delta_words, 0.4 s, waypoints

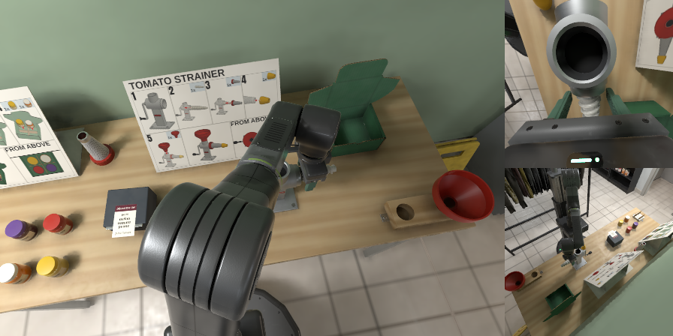R 119 699 307, 2 100 -1, -18 1 98, 65. Base. Camera 844, -3 90 42, 100 3 0

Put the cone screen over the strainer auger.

R left 12 up 67 away 3 tipaway 0 B500500500
